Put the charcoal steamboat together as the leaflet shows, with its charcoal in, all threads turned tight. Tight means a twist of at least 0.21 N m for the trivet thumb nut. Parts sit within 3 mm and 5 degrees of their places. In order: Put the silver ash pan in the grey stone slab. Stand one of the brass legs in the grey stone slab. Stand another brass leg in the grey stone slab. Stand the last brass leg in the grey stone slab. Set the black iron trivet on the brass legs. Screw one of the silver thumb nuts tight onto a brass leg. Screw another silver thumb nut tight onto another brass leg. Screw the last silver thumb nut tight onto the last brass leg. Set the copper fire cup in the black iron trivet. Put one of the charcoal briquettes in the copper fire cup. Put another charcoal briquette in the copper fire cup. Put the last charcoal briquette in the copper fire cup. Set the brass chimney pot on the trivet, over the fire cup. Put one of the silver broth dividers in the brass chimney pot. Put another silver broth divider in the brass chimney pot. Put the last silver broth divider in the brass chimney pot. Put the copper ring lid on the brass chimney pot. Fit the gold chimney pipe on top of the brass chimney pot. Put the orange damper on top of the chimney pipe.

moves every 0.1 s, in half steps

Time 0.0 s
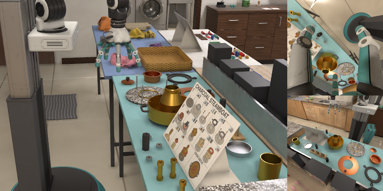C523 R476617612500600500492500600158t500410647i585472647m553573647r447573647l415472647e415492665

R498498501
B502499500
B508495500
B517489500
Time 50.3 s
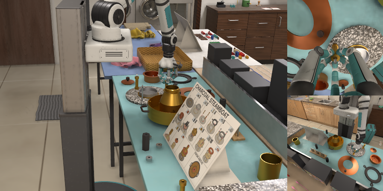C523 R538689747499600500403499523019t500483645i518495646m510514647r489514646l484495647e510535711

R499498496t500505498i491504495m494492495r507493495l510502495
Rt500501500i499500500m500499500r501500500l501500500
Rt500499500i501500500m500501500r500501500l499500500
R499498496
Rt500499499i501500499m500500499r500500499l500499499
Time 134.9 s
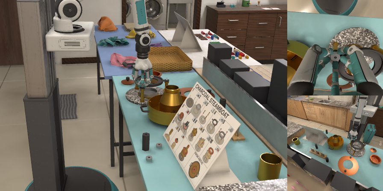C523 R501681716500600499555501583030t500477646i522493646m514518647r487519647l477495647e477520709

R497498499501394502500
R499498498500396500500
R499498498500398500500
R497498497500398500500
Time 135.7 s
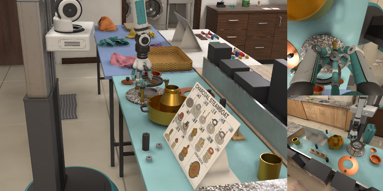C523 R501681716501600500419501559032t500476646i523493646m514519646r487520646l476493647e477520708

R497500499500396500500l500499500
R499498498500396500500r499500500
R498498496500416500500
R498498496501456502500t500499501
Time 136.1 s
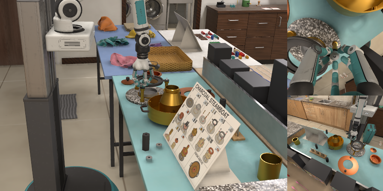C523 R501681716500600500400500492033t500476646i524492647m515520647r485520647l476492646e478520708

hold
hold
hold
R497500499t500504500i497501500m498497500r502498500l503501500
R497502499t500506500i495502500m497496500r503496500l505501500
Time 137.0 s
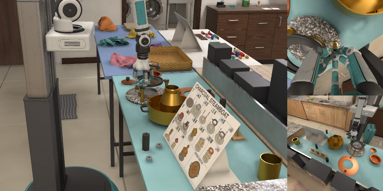C523 R501682716500600500400500499025t500478647i519494648m511515647r489516647l480494647e478520708

R497498499499598498500i500500499m497495500r500500499
R499498498500600500500i498500499m499499500r501498499l504499499
R501500497500600500500t500504499i492502497m496496497r503494497l509501497
R500500496500602500500t500507497i487504495m494492494r507490495l514502494
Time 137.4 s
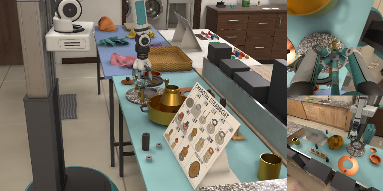C523 R501682717500600500424500565023t500477646i518494647m510514648r489516647l479496648e478520709

R498500496500602500500t500509496i486504493m492489492r508488493l517503492
R498500496500604500500
R498498496500604500500t500506497r508488492
R498498494498604501500m492490493l516501492
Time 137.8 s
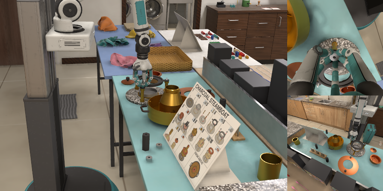C523 R501682717500600500490500599021t500480646i516495647m510513647r490515647l480497648e478520709

R498498494498604501500r508488493
R498498494500604500500
R495498493500606500500
R495498493498608501500
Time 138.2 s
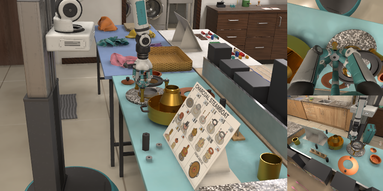C523 R502682717500600500562500579021t500480645i517496647m511513647r490516647l480497647e478521709

R495498493498608501500
R493498494500610500500i486503493m490491493l515500493
R493498494500612500500
R492500492498614501500
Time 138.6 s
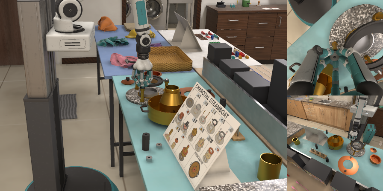C523 R502682717500600500600500510021t500480645i517496647m511514647r490516647l480497647e478521709

R493500494499614503500
R491498495501614502500
R491498495500614500500
R491500495498614501500
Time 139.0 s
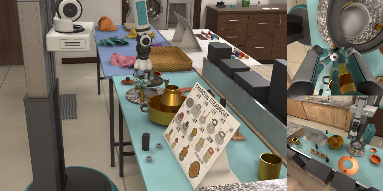C523 R502682717500600500574500433021t500480646i517496647m511514647r491515647l481496647e478521708

R490500498499614503500
R490498498501612502500
R492500497500610500500
R493500499498608501500i485503492l514501493
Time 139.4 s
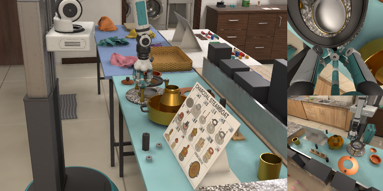C523 R502682716500600501501501400021t500479646i517495647m511513647r490515647l481496647e478521708

R493498499498608501500
R493500499500608500500
R494500500500606500500
R496498500500588500500
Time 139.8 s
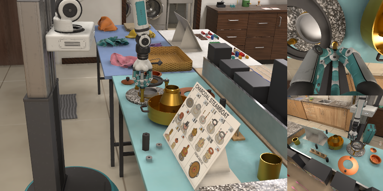C523 R502682716500600500430500429021t500479646i517495647m511513647r491515647l481496647e478521708

R496498500500548500500
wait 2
Rt500505497i486503492m491493494r506491494l512502494
Rt500502499i494501497m496497498r503496498l505501498
R497496499t500499500i500500501m500501500r500501500l499500500
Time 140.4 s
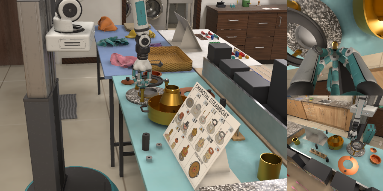C523 R501682716500600500416500445021t500478646i518495647m511513647r490515647l480496647e478521708

R497494499500492500500i501500500
R497494499500456500500m500501500r499501500
R497494499501416502500t500499500i500500499m500501500l499500500
R497496499501396502500t500498500i501499499m502502500r498502500l498499500
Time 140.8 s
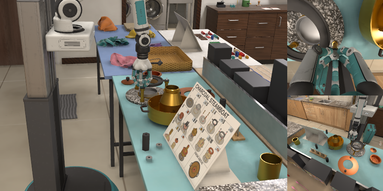C523 R501682716500600500430500429024t500477646i521495648m511515647r489516647l479496647e478520708

R497498499502394499500t500497500i501498499m503503499l497499500
R497498499502394499500i501498499m502502500
R499498498500392500500t500499500i500498499m501501500r499501500l498499500
R499498498500392500500t500501500
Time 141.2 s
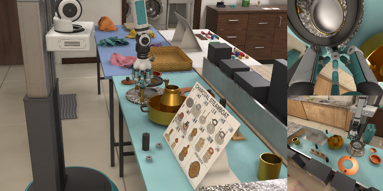C523 R501681716499600500510500401030t500474646i523494647m514518647r488518647l477495647e478520708

R497498499501390502500t500502500
R499498498501388502500t500502500i501500500r499501500l499499500
R499498498500388500500
R497500499502388499500m500499499
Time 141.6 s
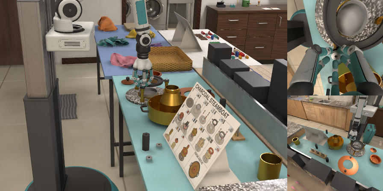C523 R501681716499600499579501439030t500476646i523493647m514518647r487518647l476494647e478520708

R497498499502388499500m500500499r499501500
R498498496500388500500
R499498498500388500500m500500499
R497498499500388500500
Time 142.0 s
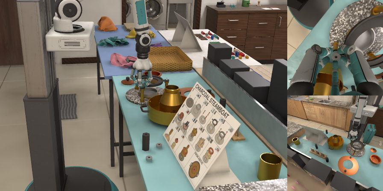C523 R501681716499600499599501517031t500476646i523493647m514519647r486519647l475494647e478520708

R497498499500390500500
R499498498500392500500
R499498498501392502500i501500500m501501500r499501499
R498498496500394500500t500499501r499501500l500499500
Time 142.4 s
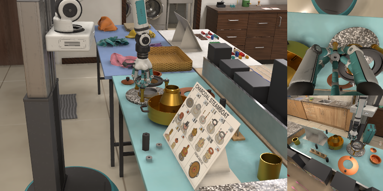C523 R501681716500600499556501583031t500476646i523493647m514519646r486519647l475494647e477520709

R497500497500394500500t500499500r499501500l500499499
R497498499500396500500t500499500
R497498499500398500500l501499499
R499500498500398500500
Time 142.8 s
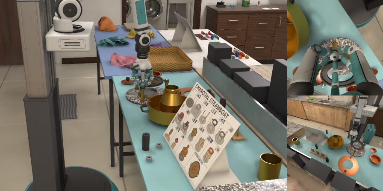C523 R501681716500600499484501599034t500475646i524493647m515520646r485520647l476493647e477520709

R499502498500398500500
R499500498500398500500
R497500497500398500500
R497498497500428500500
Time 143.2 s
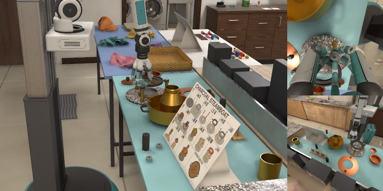C523 R501682716501600499427501568033t500475646i524493647m515520646r485520647l476492646e478520709

R499498498500468500500
R499498498
hold
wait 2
R499500498t500502500i497501500m499499500r502498500l502501500
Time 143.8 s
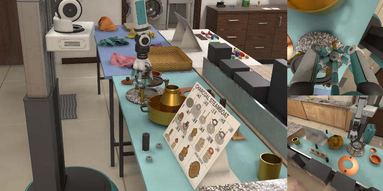C523 R501682716501600499413501549034t500475646i524493647m515520646r485520647l476492646e478520709

R499502498t500504500i495501500m497497500r503496500l504502500
Rt500504500i495501500l504502500
R497500499502506499500t500504500i494501500m497496500r503495500l505502500
R497498499500540500500t500504500i494502500m497496500r503495500l502501500
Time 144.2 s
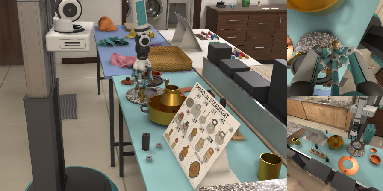C523 R501682716501600500414501551026t500479647i519494647m512517646r488517647l479493647e478521709

R497498497500576500500t500499500i494502500m497496500r501499500l499500500
R497500497500594500500i499501499m497496500l500499499
R498500496500598500500t500502499i497502498m499499499r502496498l503500499
R499500498500598500500t500512495i484506491m492489492r510485491l517504492
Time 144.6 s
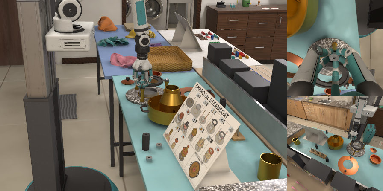C523 R501682716500600499451501587024t500478647i517494648m510514647r489518648l478494647e478521709

R499498498500598500500t500521489i473509481m485479482r516474481l529508482
R499498498500598500500t500524484i465511472m480473474r520468472l536510474
R498498496500596500500t500523485i466511473m481474475
R500496496500590500500m481475476
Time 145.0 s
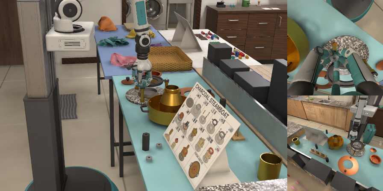C523 R501683717500600499529501596019t500483645i515496646m510513645r494518646l480496646e478521709

R500496496500582500500r515467474l535508475
R498496494500578500500m479475476r513467475l535506475
R498496494500576500500
R498496494500576500500
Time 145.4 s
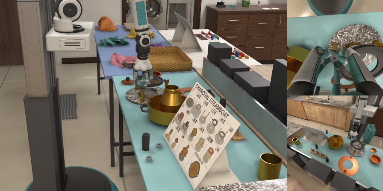C523 R501683717499600499577501564019t500483645i515497646m511512645r495518646l480496646e478521709

R497496493500578500500r511466475
R497496493498578501500
R497496493498576501500
R494496492500576500500
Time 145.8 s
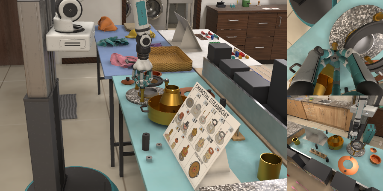C523 R502683717499600499599501513018t500482645i516497646m511512645r495517646l480496646e478521709

R494496492500578500500i466508474m479476477
R494496492500578500500
R492496492498576501500t501523485i466507474m479477477r510466476
R492496492498576501500
